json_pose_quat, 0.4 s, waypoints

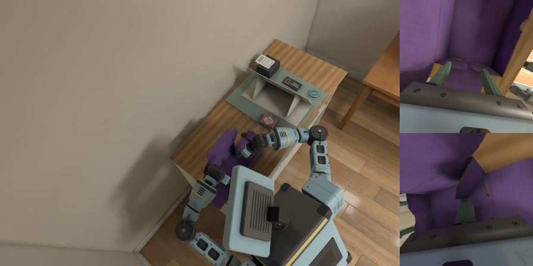R 538 -186 33, 36 44 -82, 17 -90 -41, 0. L 500 -8 80, 5 -15 -99, -98 -18 -2, 69. Base. Camera 122 207 1562, 41 -20 -89, -68 -72 -16
{"right": {"position": [0.538, -0.186, 0.033], "rotation": [0.224, -0.953, -0.042, -0.200], "gripper": 0.000}, "left": {"position": [0.500, -0.008, 0.080], "rotation": [0.042, 0.765, -0.639, 0.068], "gripper": 0.069}, "base": [0.000, 0.000, 0.000]}

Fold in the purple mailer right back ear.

{"right": {"position": [0.536, -0.190, 0.050], "rotation": [0.224, -0.953, -0.041, -0.199]}, "left": {"position": [0.503, -0.007, 0.063], "rotation": [0.046, 0.767, -0.638, 0.057], "gripper": 0.072}}
